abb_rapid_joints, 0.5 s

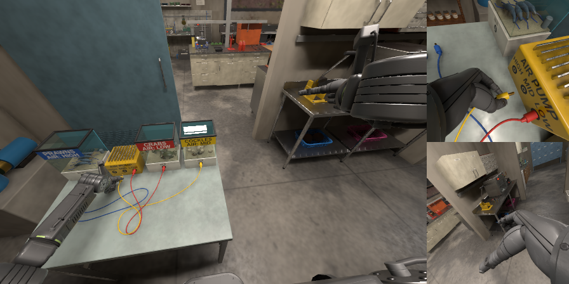R joints 11 128 13 142 -114 73 -4, 445 -318 530, 87 16 -47, 13 -99 -10, 81, tips 13 -10 103, 18 89 104, 3 90 105, -11 90 102, -24 88 86. L joints 23 43 -26 74 30 -56 123, 591 410 46, 59 -42 -69, -2 -86 50, 3, tips 15 -28 104, 14 -50 105, 5 -38 53, -8 -36 47, -19 -35 43. Torso joints 858. Base. Camera 135 -10 684, 72 -10 -68, -13 -99 0
T_ROB_R: MoveAbsJ [11.3,128.3,13.5,142.0,-113.8,73.0,-4.5], vmax, fine, tool0;
T_ROB_R: g_MoveTo 80.6;
T_ROB_R: Set_thumb [12.5,-10.4,103.3];
T_ROB_R: Set_index [17.8,89.0,104.3];
T_ROB_R: Set_middle [3.3,89.6,105.3];
T_ROB_R: Set_ring [-10.6,89.9,102.2];
T_ROB_R: Set_little [-23.6,87.9,85.8];
T_ROB_L: MoveAbsJ [22.9,43.0,-26.1,74.2,30.5,-56.4,123.1], vmax, fine, tool0;
T_ROB_L: g_MoveTo 3.0;
T_ROB_L: Set_thumb [14.6,-28.3,104.2];
T_ROB_L: Set_index [14.1,-50.2,105.3];
T_ROB_L: Set_middle [5.5,-37.7,53.0];
T_ROB_L: Set_ring [-8.2,-36.1,46.9];
T_ROB_L: Set_little [-18.6,-34.9,42.5];
Set_torso [858.5];
Set_base [0.0,0.0,0.0];

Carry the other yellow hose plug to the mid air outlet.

T_ROB_L: MoveAbsJ [26.1,40.3,-26.7,68.7,29.6,-55.7,122.0], vmax, fine, tool0;
T_ROB_L: g_MoveTo 0.5;
T_ROB_L: Set_thumb [14.6,-34.8,102.7];
T_ROB_L: Set_index [14.0,-43.3,102.7];
T_ROB_L: Set_middle [5.4,-37.1,53.7];
T_ROB_L: Set_ring [-8.3,-35.5,47.5];
T_ROB_L: Set_little [-18.4,-34.9,42.5];
